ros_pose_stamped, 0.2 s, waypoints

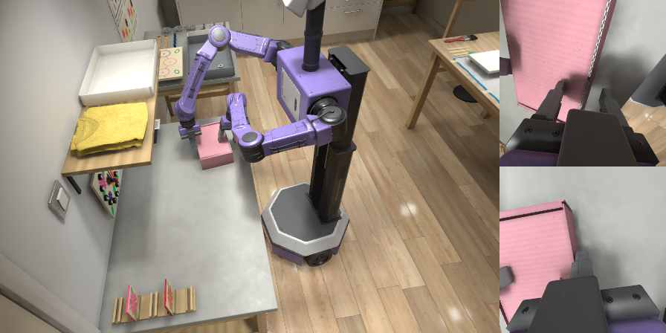R 550 -116 59, 0 27 -96, 100 1 0, 0. L 392 -116 69, 31 0 -95, -95 -1 -31, 63. Base. Camera 563 1034 1150, -15 -65 -74, -96 29 -6
right_pose: {position: {x: 0.5498, y: -0.1165, z: 0.0591}, orientation: {x: -0.695, y: -0.705, z: -0.098, w: 0.099}}
right_gripper: {position: 0.0000}
left_pose: {position: {x: 0.3919, y: -0.1159, z: 0.0687}, orientation: {x: -0.703, y: 0.694, z: -0.113, w: 0.112}}
left_gripper: {position: 0.0632}
base: {forward: 0.0000, left: 0.0000, turn_left: 0.000}

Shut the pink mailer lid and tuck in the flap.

right_pose: {position: {x: 0.5501, y: -0.1167, z: 0.0579}, orientation: {x: -0.696, y: -0.705, z: -0.098, w: 0.099}}
left_pose: {position: {x: 0.3927, y: -0.1161, z: 0.0674}, orientation: {x: -0.702, y: 0.694, z: -0.113, w: 0.112}}
left_gripper: {position: 0.0625}
base: {forward: 0.0002, left: 0.0000, turn_left: 0.000}
